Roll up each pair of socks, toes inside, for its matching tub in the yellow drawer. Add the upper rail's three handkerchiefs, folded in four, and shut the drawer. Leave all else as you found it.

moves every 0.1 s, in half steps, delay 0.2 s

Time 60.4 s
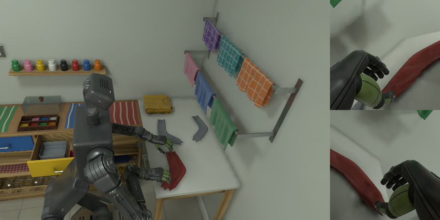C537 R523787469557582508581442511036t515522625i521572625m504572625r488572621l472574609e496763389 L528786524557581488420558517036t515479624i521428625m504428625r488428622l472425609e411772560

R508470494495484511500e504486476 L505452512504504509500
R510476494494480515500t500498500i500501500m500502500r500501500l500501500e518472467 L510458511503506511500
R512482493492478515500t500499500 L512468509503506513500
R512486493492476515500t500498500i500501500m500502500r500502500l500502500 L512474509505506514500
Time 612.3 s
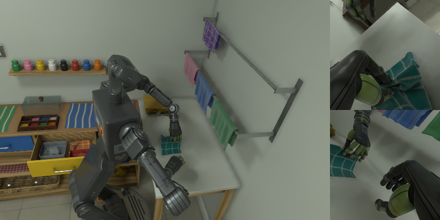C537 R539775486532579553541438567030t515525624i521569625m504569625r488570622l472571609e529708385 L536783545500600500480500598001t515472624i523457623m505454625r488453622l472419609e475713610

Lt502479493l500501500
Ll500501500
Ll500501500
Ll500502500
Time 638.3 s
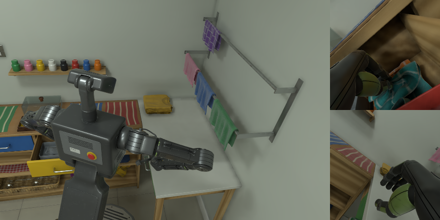C537 R495775516483579559479438576030t515525624i521569625m504569625r488570622l472571609e562708439 L373828569495593535514535408000t516459626i521447627m504451625r488453622l472451609e327737519

L500490494
L502490493504500501500
L500488494504500501500
L500490494504500501500
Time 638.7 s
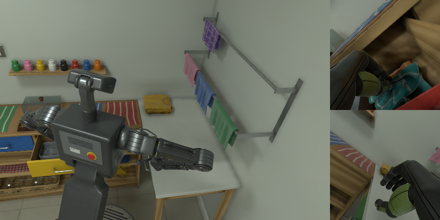C537 R495775516483579560479438576030t515525624i521569625m504569625r488570622l472571609e562708439 L373826568495593537513537408000t516459626i521447627m504451625r488453622l472451609e326736519

L501492496504500501500
hold
hold
L499498498
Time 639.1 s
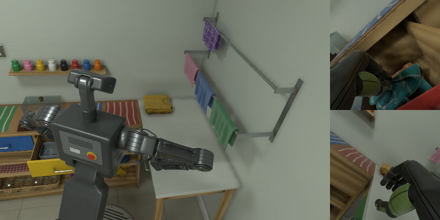C537 R495775516483579560479438576030t515525624i521569625m504569625r488570622l472571609e562708439 L373824567494592540513540409000t516459626i521447627m504451625r488453622l472451609e326737518

hold
L501492496502500499500
L502482491504502501500
L502468487509502502500
L503456482509500502500
L503450480508500500500
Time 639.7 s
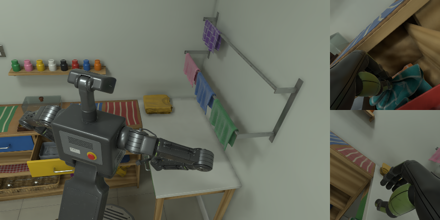C537 R495775516483579560479438576030t515525624i521569625m504569625r488570622l472571609e562708439 L373823566494591541513542410000t516459626i521447627m504451625r488453622l472451609e325736518

L503448482506500500500
L504446484506500500500e485478500
L504446486506500500500
L501448489504500501500
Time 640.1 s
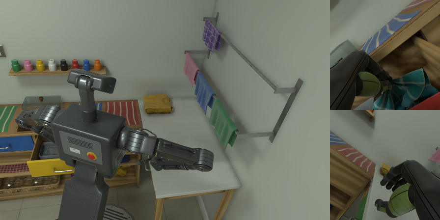C537 R495775516483579560479438576030t515525624i521569625m504569625r488570622l472571609e562708439 L374812562494588546512547413000t516459626i521447627m504451625r488453622l472451609e322733516

L502448491502500501500
L502446493504500501500
L503444495
L503444497504500501500
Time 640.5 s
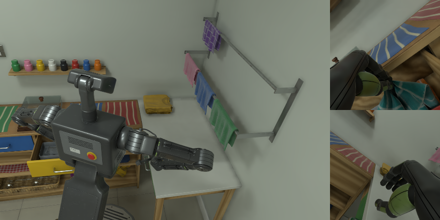C537 R495775516483579560479438576030t515525624i521569625m504569625r488570622l472571609e562708439 L374801560493587549512550414000t516459626i521447627m504451625r488453622l472451609e318728515

L506446498
L506450498
L506452500502500499500
L506460500
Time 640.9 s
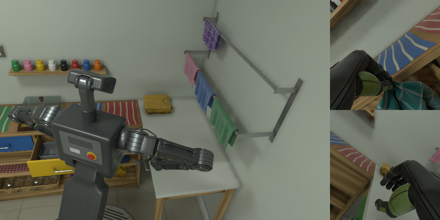C537 R495775516483579560479438576030t515525624i521569625m504569625r488570622l472571609e562708439 L375789559493585552512552415000t516459626i521447627m504451625r488453622l472451609e315723514

L504472499502500499500e500488506
L502482499
hold
hold
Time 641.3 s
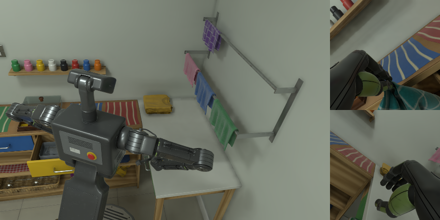C537 R495775516483579560479438576030t515525624i521569625m504569625r488570622l472571609e562708439 L376781559493585552512553416000t516459626i521447627m504451625r488453622l472451609e314720515

hold
hold
hold
hold
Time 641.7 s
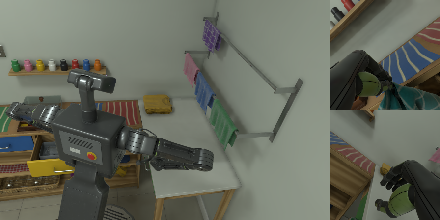C537 R495775516483579560479438576030t515525624i521569625m504569625r488570622l472571609e562708439 L377780559493585553512553416000t516459626i521447627m504451625r488453622l472451609e314719515

hold
hold
hold
hold
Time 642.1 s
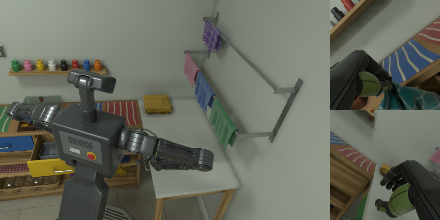C537 R495775516483579560479438576030t515525624i521569625m504569625r488570622l472571609e562708439 L377780559493585553512553416000t516459626i521447627m504451625r488453622l472451609e314719515

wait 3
L509490508496502501500
L518478518492504500500
L527468527487508500500
L533460534485512498500
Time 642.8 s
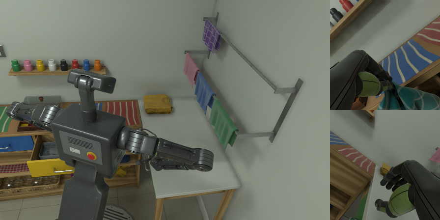C537 R495775516483579560479438576030t515525624i521569625m504569625r488570622l472571609e562708439 L378779560493586551511551415000t516459626i521447627m504451625r488453622l472451609e314719515

L538454535485512498500
L541454532487514500500
L543454527489514499500
L546454522491514498500
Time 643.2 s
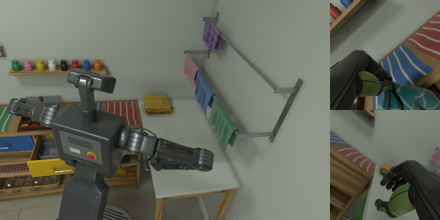C537 R495775516483579560479438576030t515525624i521569625m504569625r488570622l472571609e562708439 L385770567497591542504542409000t516459626i521447627m504451625r488453622l472451609e314715518

L547454517495516497500
L544454516498518499500
L546454515498518499500
L546454515498518499500
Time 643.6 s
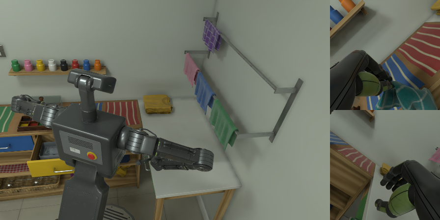C537 R495775516483579560479438576030t515525624i521569625m504569625r488570622l472571609e562708439 L396761571503593536493536407000t516459626i521447627m504451625r488453622l472451609e317713523

L546454513498520501500
L546454513500520500500e521484527
L548454513500520500500
L548456513500518500500
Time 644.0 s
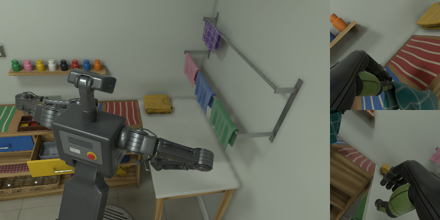C537 R495775516483579559479438576030t515525624i521569625m504569625r488570622l472571609e562708439 L406751575507594534480535408000t516459626i521447627m504451625r488453622l472451609e320711528

L547458511500518500500
L549458510500516500500
L552456505502516499500
L551458502502516499500
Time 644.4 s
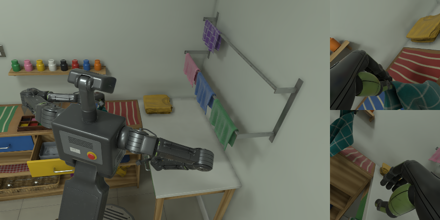C537 R495775516483579559479438576030t515525624i521569625m504569625r488570622l472571609e562708439 L417742578512594532467534412000t516459626i521447627m504451625r488453622l472451609e325709534

L551460497504516499500
L553460495503516497500
L553462490503514497500
L553462488505514496500e535484527
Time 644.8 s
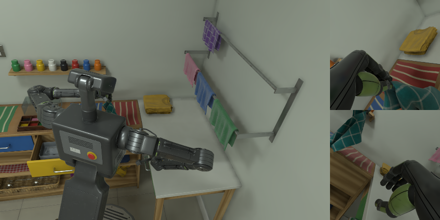C537 R495775516483579560479438576030t515525624i521569625m504569625r488570622l472571609e562708439 L429734578516593532457536417000t516459626i521447627m504450625r488453622l472451609e333707541

L552464486505514496500e535484525
L552464485505514496500
L547468482505512494500
L541472484505510494500
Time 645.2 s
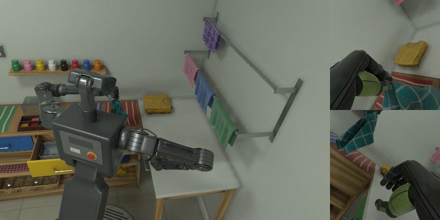C537 R495775516483579559479438576030t515525624i521569625m504569625r488570622l472571609e562708439 L441726576521592533449539423000t516459626i521447627m504450625r488453622l472451609e341705547

L531478486505508496500
L522484489503506497500
L511490495
L501496498
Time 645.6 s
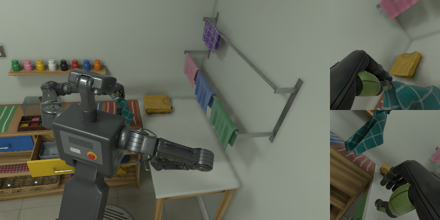C537 R495775516483579560479438576030t515525624i521569625m504569625r488570622l472571609e562708439 L450721573526590535445543429000t516459626i521447627m504450625r488453622l472451609e348704551

hold
hold
hold
hold
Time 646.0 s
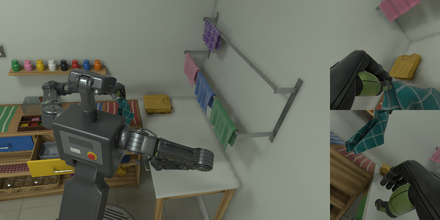C537 R495775516483579560479438576030t515525624i521569625m504569625r488570622l472571609e562708439 L451720573527590534445544429000t516459626i521447627m504450625r488453622l472451609e350704551

L495498497
hold
hold
hold
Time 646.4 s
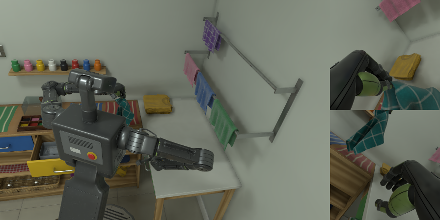C537 R495775516483579559479438576030t515525624i521569625m504569625r488570622l472571609e562708439 L450720573527590534445544429000t516459626i521447627m504450625r488453622l472451609e349704551

hold
hold
hold
hold
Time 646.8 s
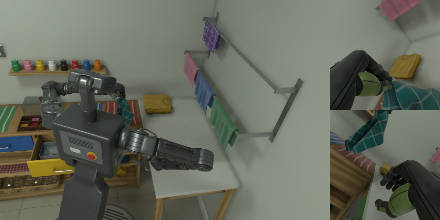C537 R495775516483579560479438576030t515525624i521569625m504569625r488570622l472571609e562708439 L450720573527590534445544429000t516459626i521447627m504450625r488453622l472451609e349704551

hold
hold
L498498499
hold
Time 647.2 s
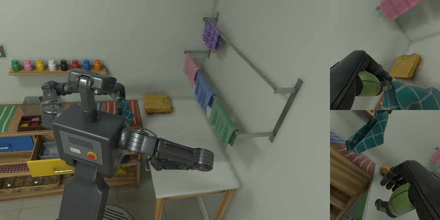C537 R495775516483579560479438576030t515525624i521569625m504569625r488570622l472571609e562708439 L450720573527590534445544429000t516459626i521447627m504450625r488453622l472451609e349704551

hold
hold
hold
hold
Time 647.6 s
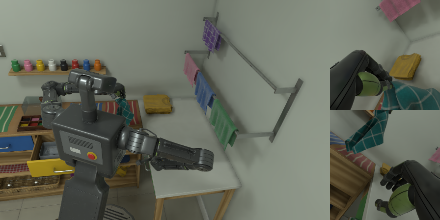C537 R495775516483579560479438576030t515525624i521569625m504569625r488570622l472571609e562708439 L450720573527590534445544429000t516459626i521447627m504450625r488453622l472451609e349704551

hold
hold
hold
hold
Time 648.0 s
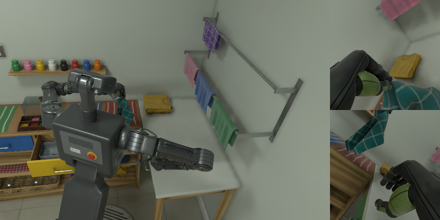C537 R495775516483579560479438576030t515525624i521569625m504569625r488570622l472571609e562708439 L450720573527590534445544429000t516459626i521447627m504450625r488453622l472451609e349704551

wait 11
B500500495
B500500486
B500500475
B500500465
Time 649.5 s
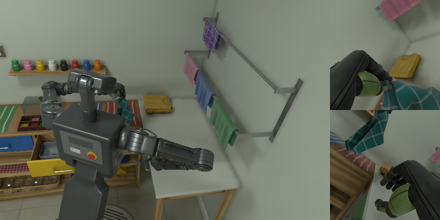C537 R495775515483579560480438576030t515525624i521569625m504569625r488570622l472571609e562708438 L451720573527590534444544429000t516459626i521447627m504450625r488453622l472451609e349704551

B500500456
B500500448
B500500441
B500500434
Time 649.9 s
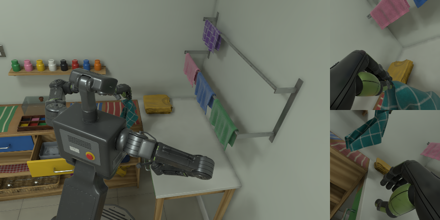C537 R501775509489579561487438578030t515525624i521569625m504569625r488570622l472571609e560708425 L463720570530590531438544435000t516459626i521447627m504450625r488453622l472451609e360704559

B500500428
B500500424
B500500422
B500500421
